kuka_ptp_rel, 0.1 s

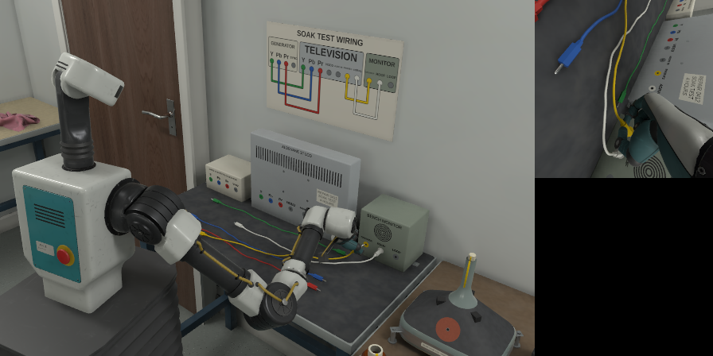R joints 20 42 95 43 -63 -71, 566 -488 830, 47 -54 -70, 56 80 -24, 0, tips 19 38 105, 19 57 108, 6 46 62, -10 43 56, -22 42 51. Torso joints 272. Base. Camera -692 -798 1703, 81 39 -44, 44 -90 0

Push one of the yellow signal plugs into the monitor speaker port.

PTP_REL {A1 0.94, A2 -0.32, A3 -1.51, A4 0.80, A5 -0.14, A6 -1.99}
SET_thumb({thumb_x -0.6, thumb_y -4.0, thumb_z 3.1})
SET_index({index_x -1.1, index_y 3.5, index_z 3.0})
SET_middle({middle_x 0.0, middle_y 0.0, middle_z -1.1})
SET_ring({ring_x 0.2, ring_y 0.8, ring_z -1.4})
